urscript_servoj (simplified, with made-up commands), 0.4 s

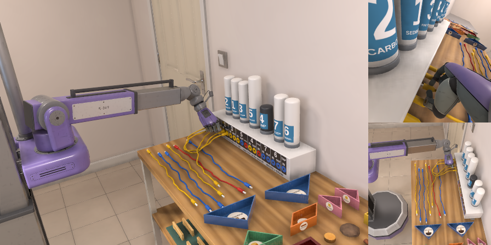R joints -14 80 223 -34 -77 120, 790 78 34, 30 11 -95, -5 -99 -13, 0, tips 15 35 106, 19 59 104, 7 32 70, -8 29 65, -17 31 57. Torso joints 707. Base. Camera -2 -1341 767, 37 85 -38, 89 -44 -11
servoj([-0.2430, 1.3953, 0.223, -0.5893, -1.3453, 2.1000])
rq_move(255)
set_thumb([0.015, 0.035, 0.106])
set_index([0.019, 0.059, 0.104])
set_middle([0.007, 0.032, 0.070])
set_ring([-0.008, 0.029, 0.065])
set_little([-0.017, 0.031, 0.057])
set_torso([0.707])
set_base([0.000, 0.000, 0.0000])

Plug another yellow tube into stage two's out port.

servoj([-0.2432, 1.3938, 0.226, -0.5905, -1.3462, 2.0996])
rq_move(241)
set_thumb([0.017, 0.027, 0.106])
set_index([0.018, 0.066, 0.105])
set_middle([0.007, 0.032, 0.073])
set_ring([-0.008, 0.029, 0.068])
set_little([-0.017, 0.031, 0.059])
